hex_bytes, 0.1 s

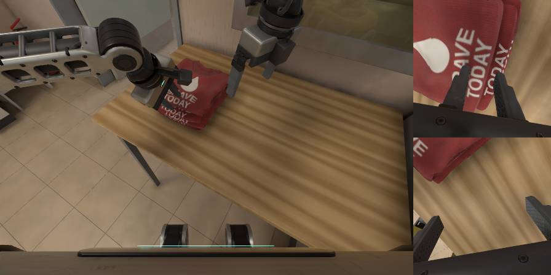R 103 259 333, -12 99 7, 80 6 60, 110. L -94 336 352, 21 91 37, -44 42 -79, 32. Base. Head 0 56. Camera 1175, 0 83 56, 100 0 0

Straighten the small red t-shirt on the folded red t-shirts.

800800800800800800000803808820800800800B58800800800800800
